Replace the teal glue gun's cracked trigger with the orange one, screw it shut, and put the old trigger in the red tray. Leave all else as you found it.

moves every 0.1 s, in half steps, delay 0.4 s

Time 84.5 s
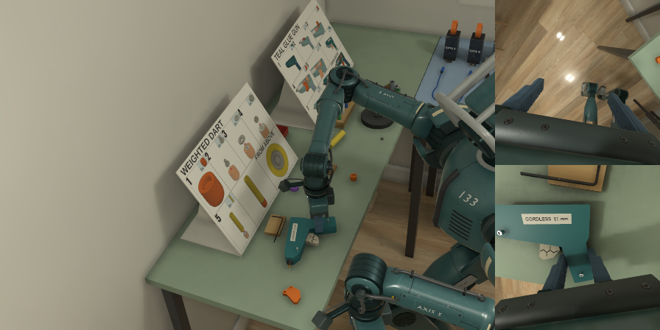C541 R514807538500600500496500600036e539741607 L524761412500600500487500599110e595721389

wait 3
R500492500e503490500
R500482500e503484497
R500472500
R500468500
R500478500
hold
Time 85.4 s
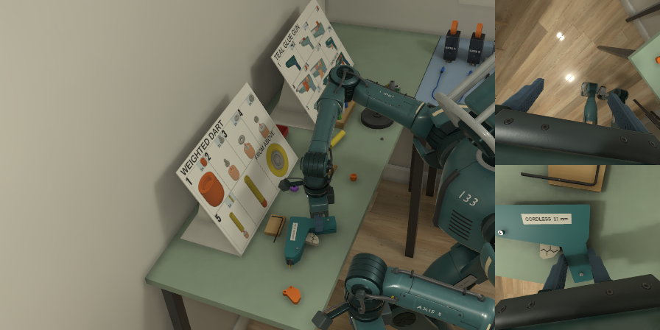C541 R514806538500600500497500600035e539741608 L524761412500600500487500599110e595721389

hold
hold
R524500524500544500500
R547498549501586502500
R557498562500606503500e553498565
R556500560500604500500e554500561
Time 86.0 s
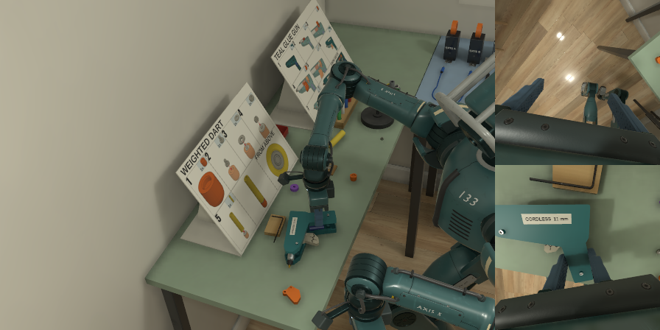C541 R514801538500600500497500600035e540738608 L524761412500600500487500599110e595721389

R550508552500594500500e549506551
R541518541500576500500e540512540
R524532524500544500500
R510544510500516500500
R503540503502504499500
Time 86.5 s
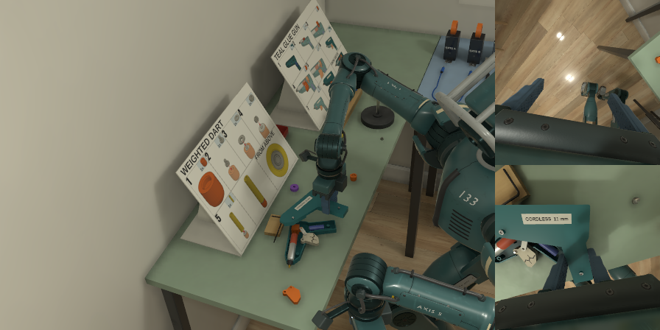C541 R524801549499600500560501580035e550738620 L524761412500600500487500599110e595721389

R500528500500500500511
R499514498500500500500
hold
R500500500
hold
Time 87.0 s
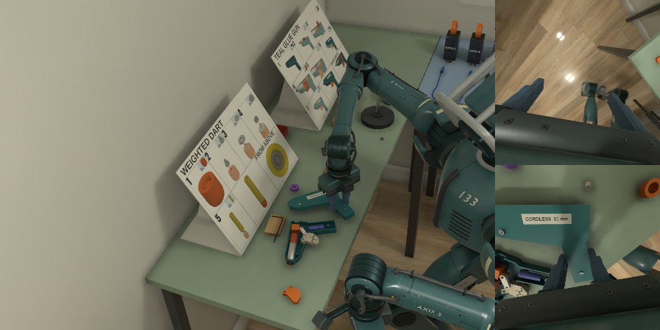C541 R530809555499600500585500553035e554742625 L524761412500600500487500599110e595721389

hold
R500466500
R493436495500500500467
R463450470500506500500e477466468
R432486444500512500500
R415506430500516500500
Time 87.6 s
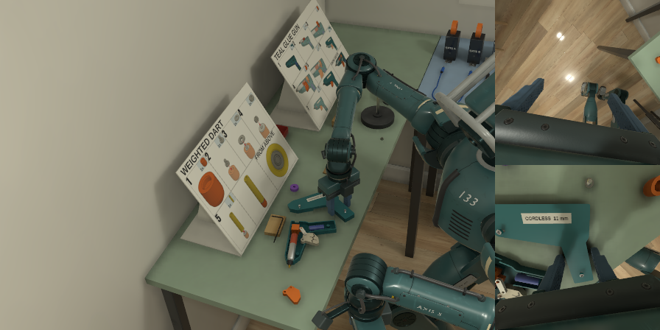C541 R530811555500600500585500553046e554743625 L524761412500600500487500599110e595721389

R416508427500516500500
R414506428500516500500
R419506431500514500500
R449504456498510501500
hold
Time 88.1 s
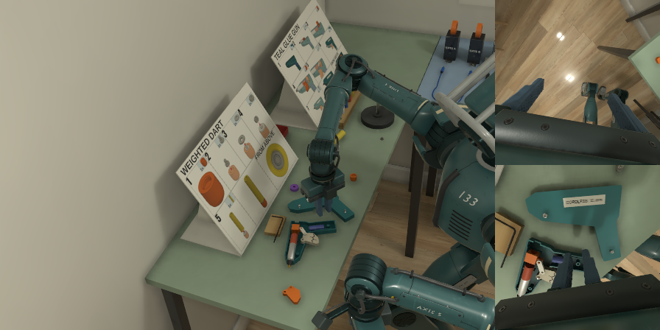C541 R516803544500600500589500545014e545737614 L524761412500600500487500599110e595721389

R497500500
hold
R500502500
R503506500500498500500
R504512499e499496496
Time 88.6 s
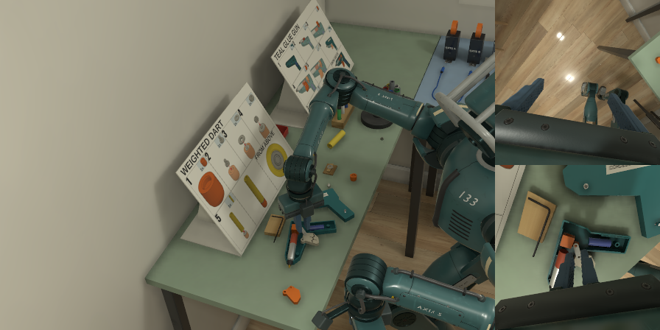C541 R503804532500600500593500537013e535737599 L524761412500600500487500599110e595721389

R503516500
R500514500
R500510500
hold
hold
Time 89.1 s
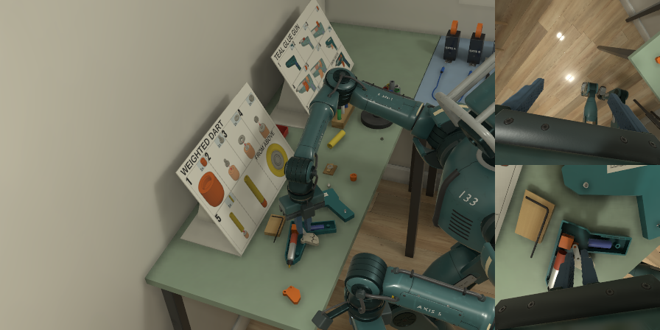C541 R504806532500600500593500538013e535737599 L524761412500600500487500599110e595721389

R500500500500500500496
hold
R500500500500500500497
hold
hold
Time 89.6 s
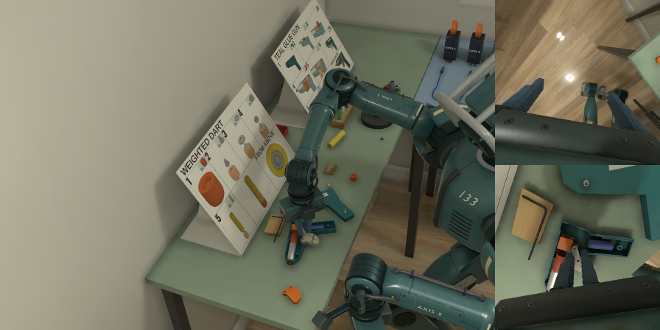C541 R504807532500600500593500538013e535738599 L524761412500600500487500599110e595721389

hold
R500480500
R505464496
R523472474
R547490450
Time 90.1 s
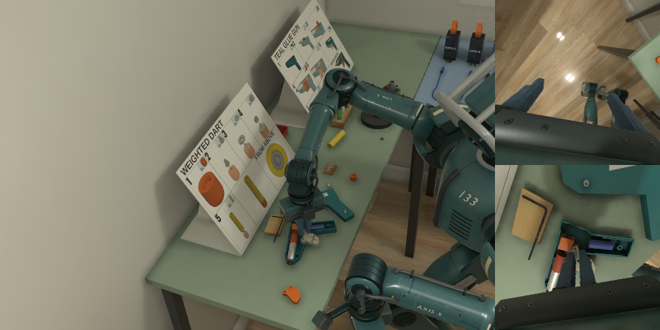C541 R504807532500600500593500538008e535738599 L524761412500600500487500599110e595721389

R560500434
R558502435
R550510447
R536520461
R519530479
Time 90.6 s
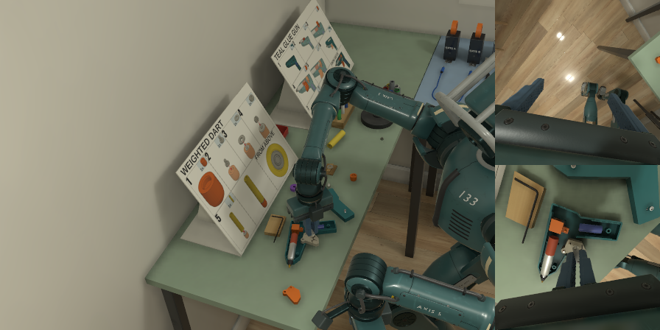C541 R510802525500600500593500538008e535735596 L524761412500600500487500599110e595721389

R508538494e494510489
R502534499
R500526500500502500508
R500514500
R500504500500500500500
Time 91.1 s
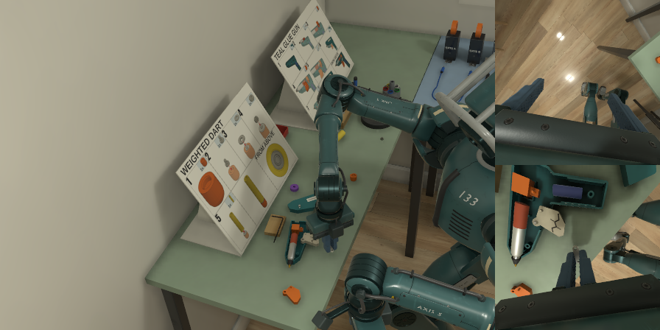C541 R520807515500600500593500538008e532735587 L524761412500600500487500599110e595721389

hold
hold
hold
R498466501
R495436504500496500518
R482450519500470500500
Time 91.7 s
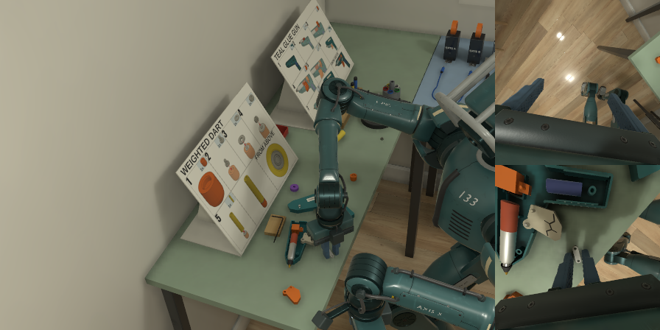C541 R520812515500600500593500537016e531737586 L524761412500600500487500599110e595721389

R469486538499442498500
R460506550499426498500
R462508546500430500500e508516535
R477504529500454500500
hold
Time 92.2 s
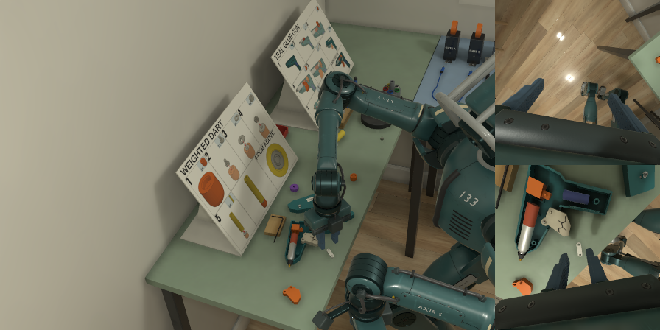C541 R518803517500600500586500550034e533734588 L525761412500600500487500599110e595721389

hold
hold
hold
R500512497500506500500
R501522494500510500500
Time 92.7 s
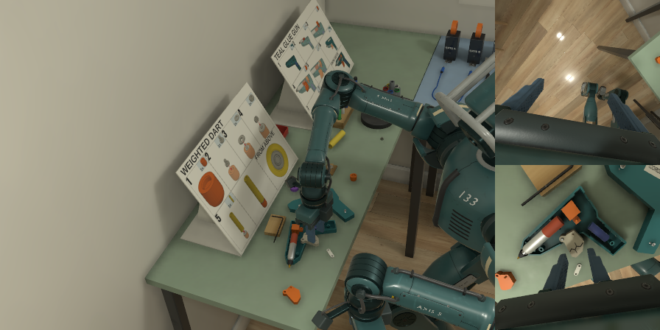C541 R511804525500600499560500580034e534737596 L524761412500600500487500599110e595721389

R500528497
R500526500
R500518500500502500500
hold
R500500500
R500498500500500500493
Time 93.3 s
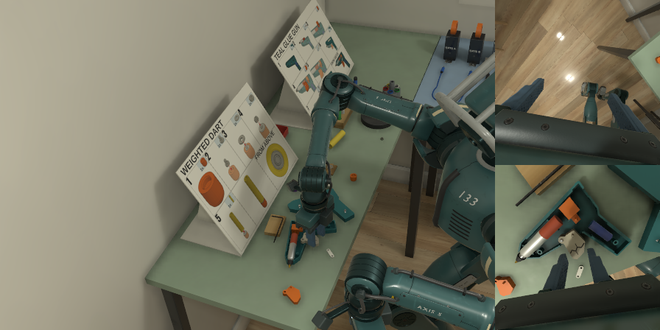C541 R511807524500600500563500578034e533739595 L524761412500600500487500599110e595721389

hold
R500500500500500500493
hold
hold
R500500500500500500493
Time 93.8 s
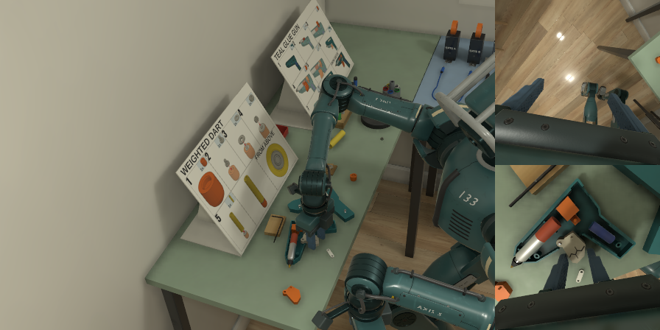C541 R511810524500600500564500577029e533740595 L524761412500600500487500599110e595721389

R500500500500500500504
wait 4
R500474500
R501448507
R509446544500496500500
R519462585500494500500
R524476606500494500500e558496595
R525484611502494499500e565502594
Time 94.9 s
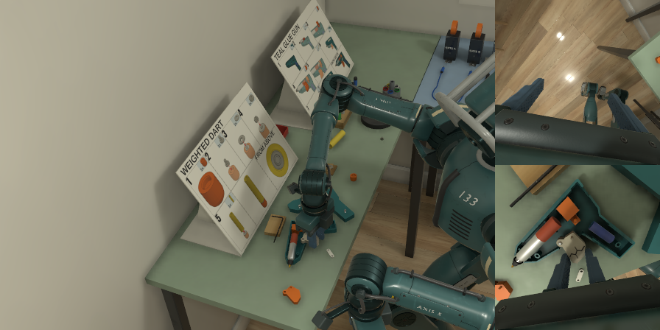C541 R512808524500600500564500577026e533739595 L524761412500600500487500599110e595721389

R524492609502492499500
R521496606502492499500
R521500609502494499500
R522500611502494499500
R522502611502492499500
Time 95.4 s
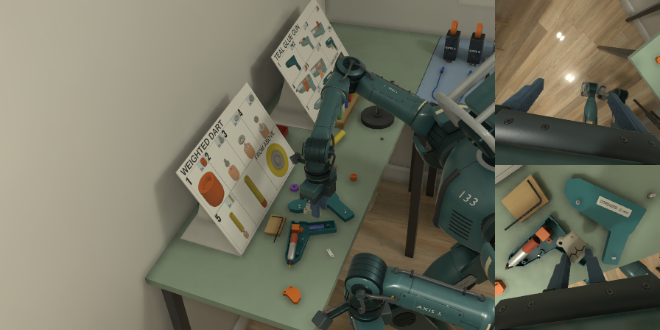C541 R516798545500600499560501580026e545737614 L524761412500600500487500599110e595721389

R524500609502492499500
R522500611502492499500
R521502609500494500500
R518502609500494500500
R512502608502494499500
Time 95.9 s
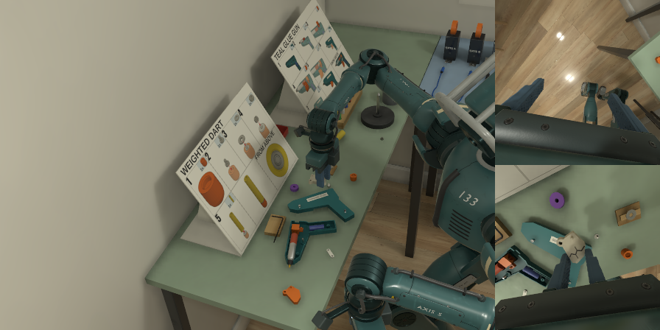C541 R521798573500600499555500584026e565746634 L524761412500600500487500599110e595721389

R499502604502492499500
R482504599502492499500
R461506593502494499500
R443508589503494500500
R428510583501492502500
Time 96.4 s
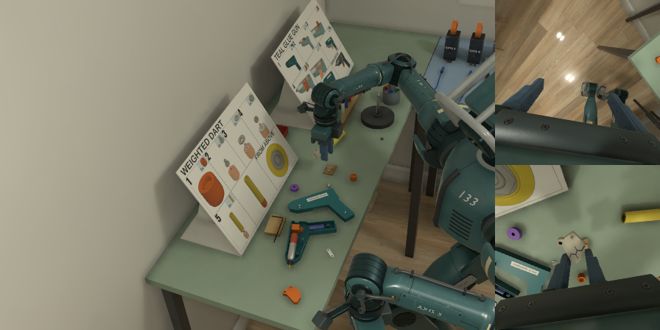C541 R526798602500600499549501587026e587757643 L524761412500600500487500599110e595721389

R428510576501494502500
R452506549501496502500
R480502516
hold
hold
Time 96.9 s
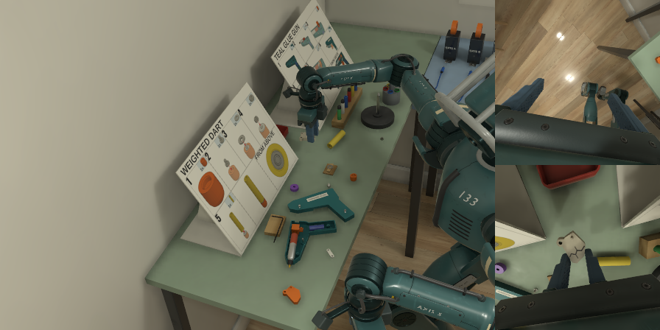C541 R515800626501600499543500590026e587757643 L524761412500600500487500599110e595721389

hold
R500500500
R487500506500500500490
R463502517
R444504527
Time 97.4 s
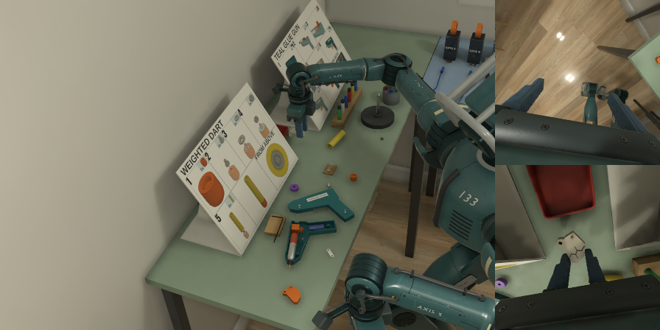C541 R509801632500600500542500591026e583756642 L524761412500600500487500599110e595721389

R440506530
R440504530
R441504529
R452510523
R470522514
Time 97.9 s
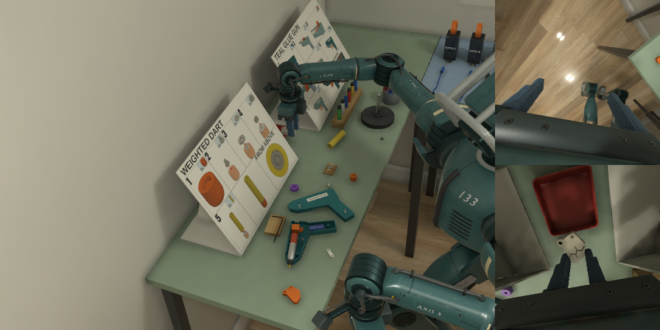C541 R501801636500600499542500591026e577754640 L524761412500600500487500599110e595721389

R488532507
R497536503
R500532500
R502522499
R500510500500500500510
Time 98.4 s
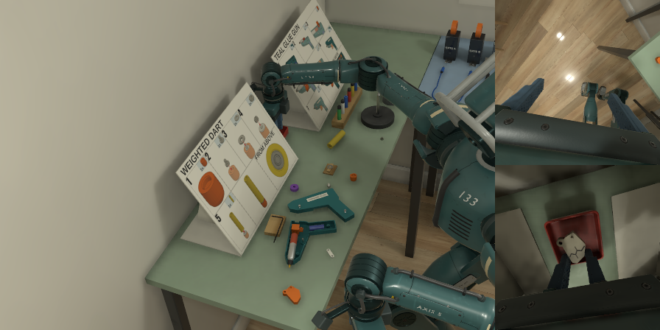C541 R489805641500600500542500591026e564752634 L524761412500600500487500599110e595721389

R500504500500500500509
hold
hold
hold
hold
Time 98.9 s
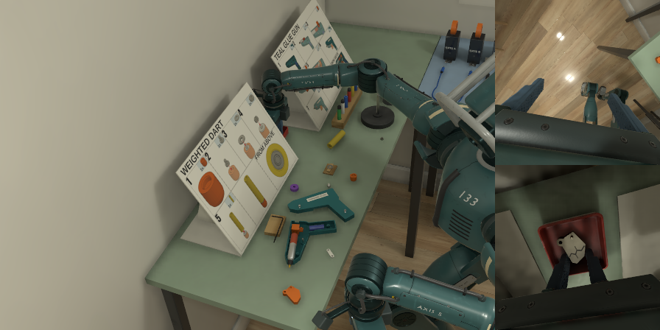C541 R489811641500600500542500591033e564754634 L524761412500600500487500599110e595721389

R500478500
R500458500
R503454497
R512466493
R545478479500502500500
R581488463
R599490454500502500500
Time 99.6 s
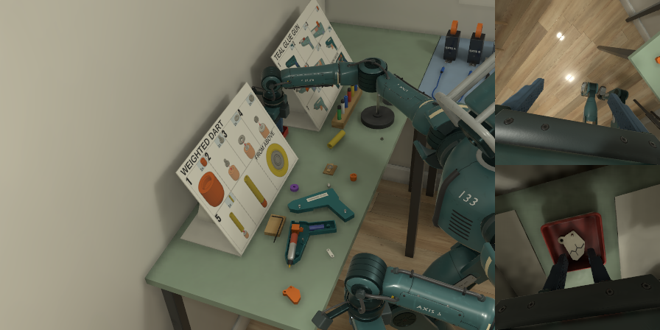C541 R489807641500600500542500591035e564753634 L524761412500600500487500599110e595721389

R599492451499504498500
R591492447
R580494441499504498503
R562494430499506498500
R544496421499508498500
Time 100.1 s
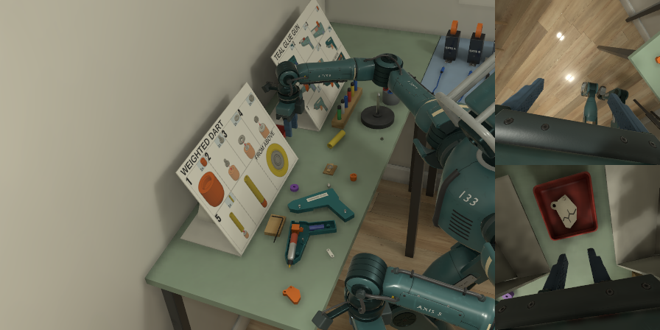C541 R504801635500600500543500590035e578755641 L525761412500600500487500599110e595721389

R521498411499512498500
R504500402499514498500
R487500395499514498500
R481500390500514500500e428470481 Le500500500
R478500389500516500500e423462475
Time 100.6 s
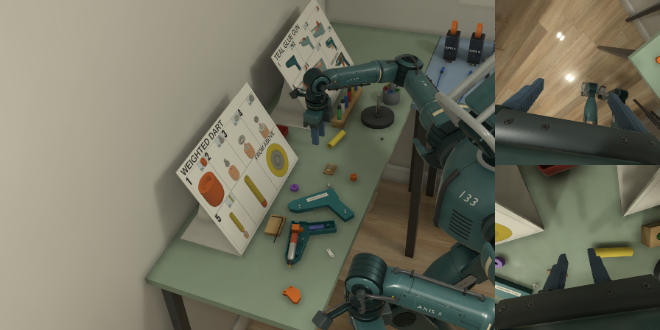C541 R522799618500600500547500588035e592759644 L524761412500600500487500599110e595721389

R478498392500516500500e420462467
R478500389500516500500
R476502391498514501500
R476500391498514501500
R476500391498516501500
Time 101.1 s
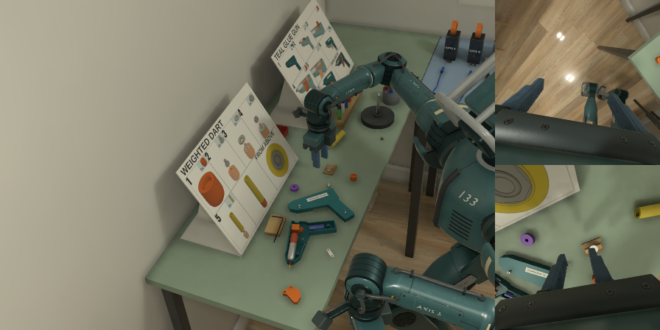C541 R520799591500600501559500581038e576753640 L524761412500600500487500599110e595721389

R478500389498516501500
R478502389498514501500e427478422
R476500391498514501500e433474413
R476500391498516501500
R478502392500516500500
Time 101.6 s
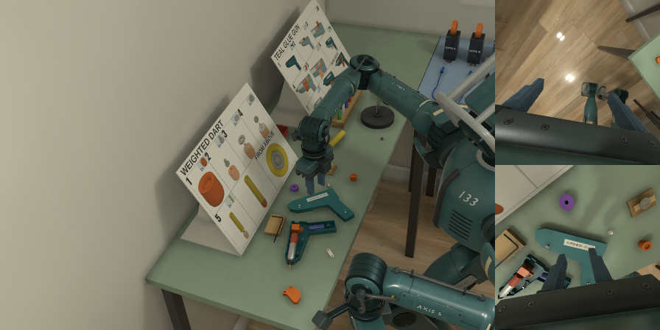C541 R514799562500600501569499572038e554745626 L524761412500600500487500599110e595721390

R478504392500514500500
R475508392498514501500
R473510393498516501500
R473512393498516501500e473502396
R472514394500514503500e480504393
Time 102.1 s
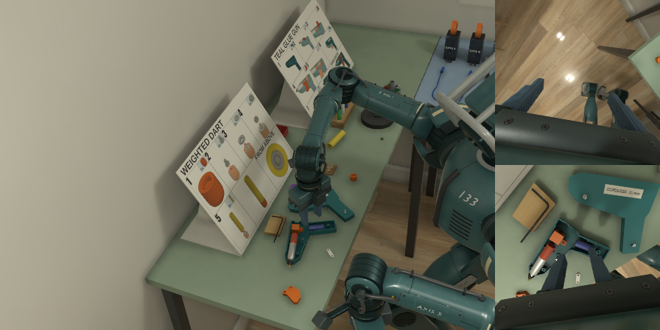C541 R509799533500600500579499562038e536740602 L524761412500600500487500599110e595721389

R472516394500514503500e487510388
R472516394498514501500
R470514393498516501500
R474514400500514503500
R483508437500508503500
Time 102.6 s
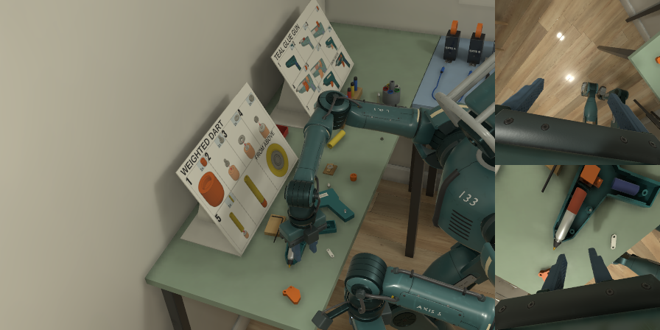C541 R502802505501600500587499550038e528741575 L524761412500600500487500599110e595721389

hold
R494498502
hold
R497502500
R496512501500506500500
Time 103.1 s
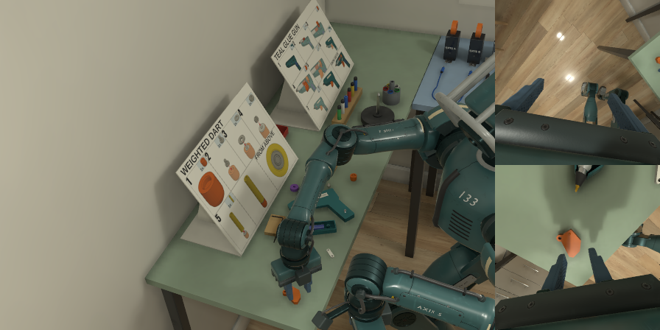C541 R497806479501600500592499539038e529746547 L524761412500600500487500599110e595721389

R494524502500510500500
R496528501
R498528501
hold
hold
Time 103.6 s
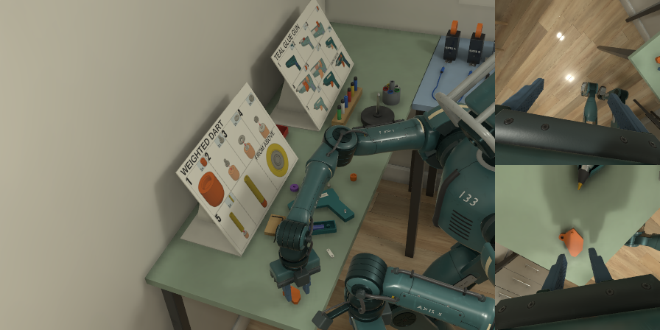C541 R496806480500600500593500538038e529747547 L524761412500600500487500599110e595721389

R500500500
R500502500500500500493
hold
R500500500500500500493
hold
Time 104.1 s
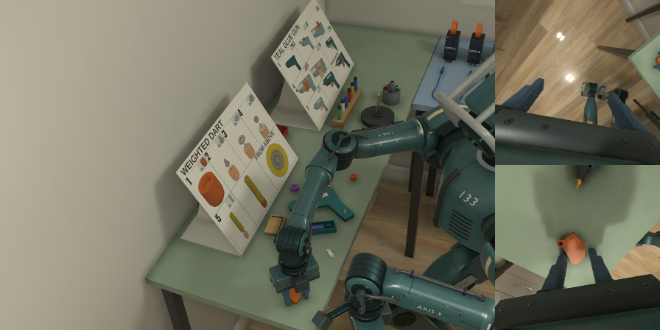C541 R495811480500600500594500535038e529749547 L524761412500600500487500599110e595721389

R500500500500500500493
hold
hold
hold
hold
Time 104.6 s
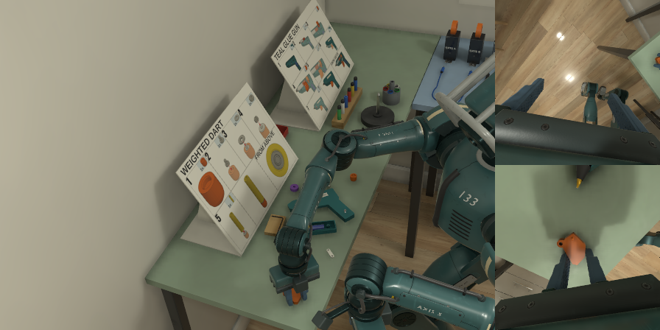C541 R495812480500600500594500535028e529749547 L524761412500600500487500599110e595721389

hold
R500478500
R500456500
R500444500
R503448507500498500500
R515458544500486500500
R528470583500474500500
R531482593499466498500
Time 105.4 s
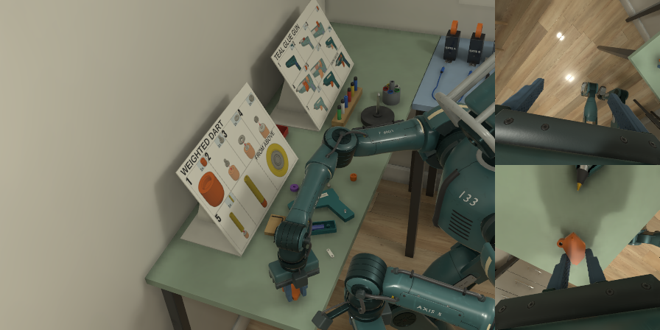C541 R495806480500600500594500535027e529747547 L524761412500600500487500599110e595721389

R531492583500464497500
R530500579503464497500
R531502583502464499500
R530506586500466497500e515496588
R529510584500466497500
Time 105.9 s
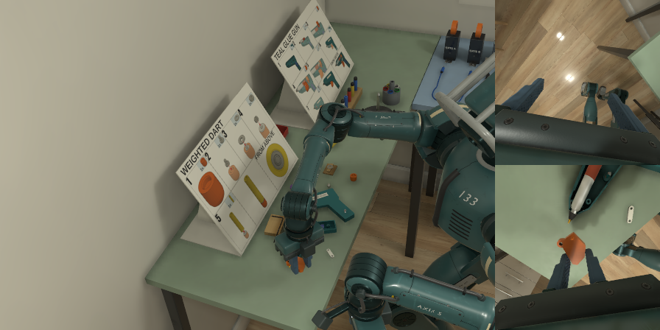C541 R501797495499600499585501553027e528740564 L524761413500600500487500599110e595721389

R529520584502466499500
R527528578501470502500
R517522550500480500500
R507508518
hold
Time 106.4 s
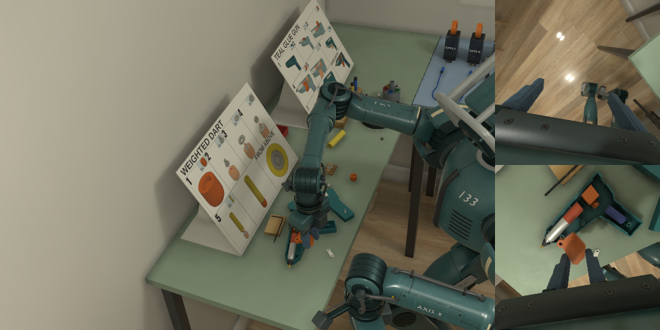C541 R508799517500600500564500576027e530740586 L524761412500600500487500599110e595721389

R502500499
R500502500
R499512498501502502500
R500520497
R500516497500502500500
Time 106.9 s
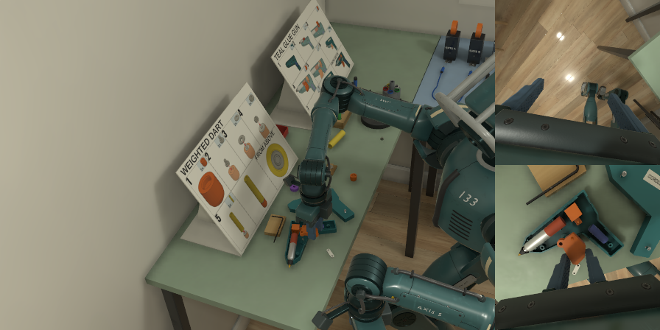C541 R511802526500600500555500584027e533742597 L524761412500600500487500599110e595721389

R500506500
hold
hold
R500506500
R500514500
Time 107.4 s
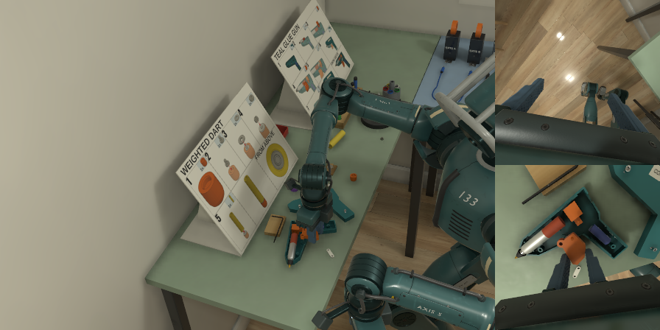C541 R511805525499600500556500583027e533744597 L524761412500600500487500599110e595721389

R500522500
R502522499
R502514499
R500506500
hold
hold
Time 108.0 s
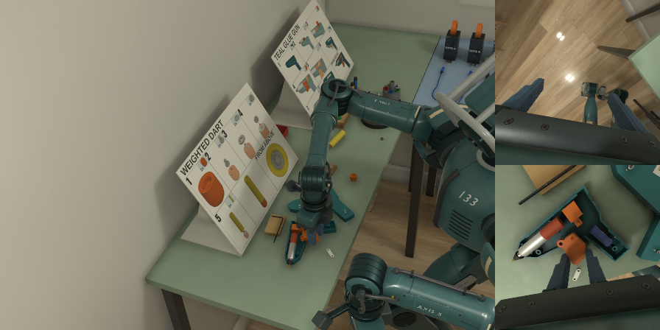C541 R511808525499600500556500583027e533745597 L524761412500600500487500599110e595721389

R500500500500500500510
R500500500500500500507
hold
hold
hold
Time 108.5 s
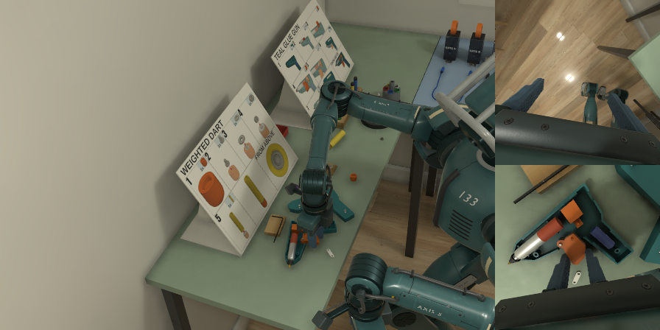C541 R511810525499600500556501583028e532746597 L524761412500600500487500599110e595721389

hold
R500476500
R502456496500506500482
R517472479500534500500
R533506461502564499500e489488468
R542524451500578500500e486492457
R539522453500576500500e487494459
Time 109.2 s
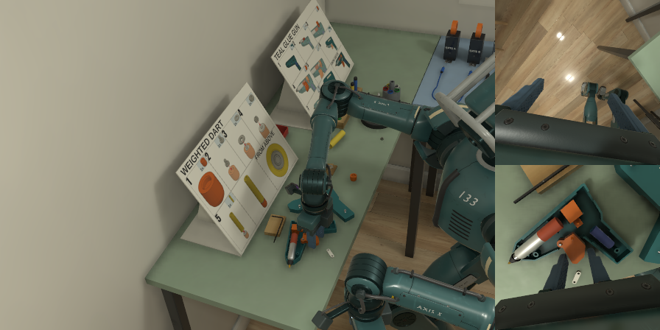C541 R511808525499600500556500583034e533745597 L524761412500600500487500599110e595721389

R526514472499550498500e493498475
R510506490
hold
hold
R500506497
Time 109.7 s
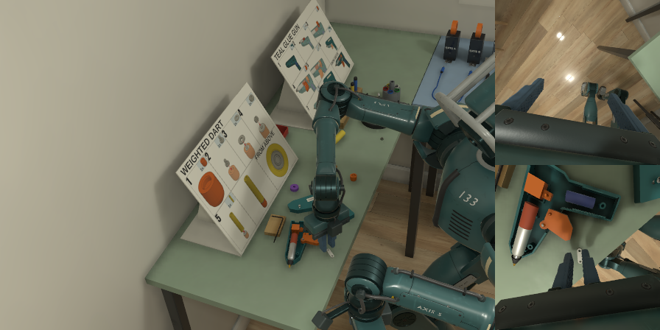C541 R519808516500600501590500544016e530742589 L524761412500600500487500599110e595721389

R500512497
R499516498
R500516500
R500510500
hold
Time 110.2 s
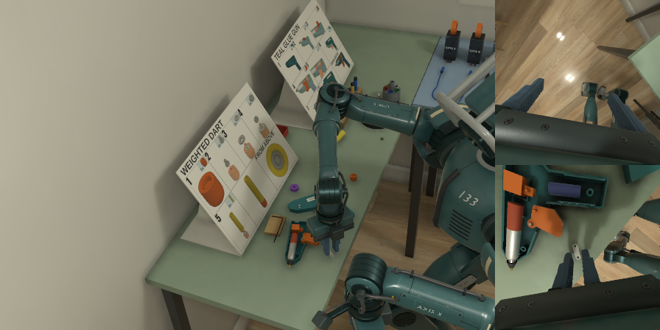C541 R520809515500600500593500537016e530742588 L524761412500600500487500599110e595721389

hold
R500500500500500500495
hold
R500500500500500500497
hold
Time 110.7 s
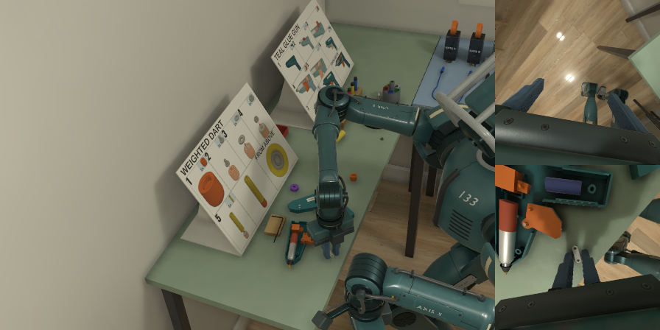C541 R520812514500600500593500537016e530744588 L524761412500600500487500599110e595721389

R500500500500500500497
hold
hold
hold
hold
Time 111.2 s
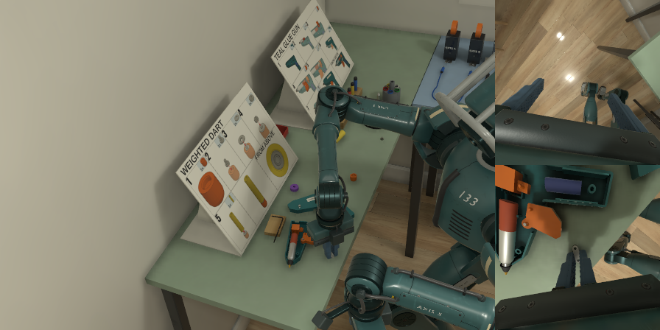C541 R520812514500600500593500537009e530744588 L524761412500600500487500599110e595721389

hold
R500468500
R497440505
R478448523
R458482544
R449498554
R448500557
R448498557500498500500
R450498553
